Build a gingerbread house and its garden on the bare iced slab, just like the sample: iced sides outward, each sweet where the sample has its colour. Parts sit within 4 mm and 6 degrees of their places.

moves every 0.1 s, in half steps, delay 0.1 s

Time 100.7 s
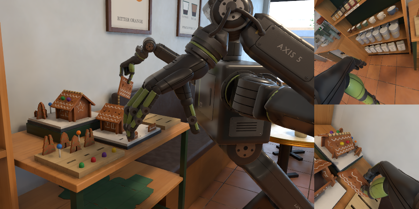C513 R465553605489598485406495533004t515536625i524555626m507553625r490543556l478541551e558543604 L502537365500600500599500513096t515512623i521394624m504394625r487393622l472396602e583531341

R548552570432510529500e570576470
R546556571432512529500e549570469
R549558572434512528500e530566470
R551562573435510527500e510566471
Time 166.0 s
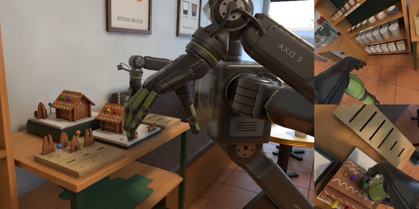C513 R465577571465575444540566564018t514528625i524560625m506563625r490541559l479540554e542533606 L502538364500600500599500513096t515512623i521394624m504394625r487393622l472396602e583531341

Rt501496499i500515499r500500504l501498503
Ri499510499m501504500l501499503
Rt500502500i499505500r500500502
Ri499502500m501503501r500500502l500500502
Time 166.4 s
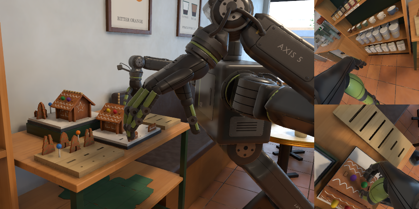C513 R465577571465575444540566564033t515524624i523575624m506568624r490541564l479539558e542533606 L502538364500600500599500513096t515512623i521394624m504394625r487393622l472396602e583531341

Ri500499501m500503501
Ri500498501r500500502
Ri501497501m500502501r500499501l500500501
Ri501496500m500501501r500499501
Ri501495500
hold
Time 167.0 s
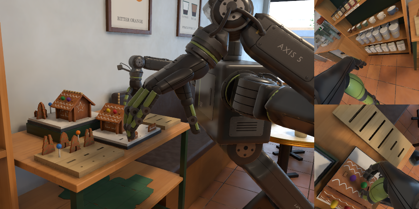C513 R465577572465575444540566564031t515525624i524571625m506570625r490540566l479539559e542533606 L502538364500600500599500513096t515512623i521394624m504394625r487393622l472396602e583531341

R501494502m500500501
R504486509
R508480530502500504500m500499500
R508482556505500511500
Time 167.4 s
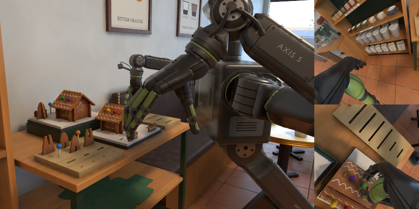C513 R466575574464575444539566564030t515525624i524569625m506570626r490540566l479539560e544533606 L502538364500600500599500513096t515512623i521394624m504394625r487393622l472396602e583531341

R506492584514500524500m500499499e564520498
R499506607526500543500e592530493
R494516614534500557500e606532484
R495520612540500563500e609538473
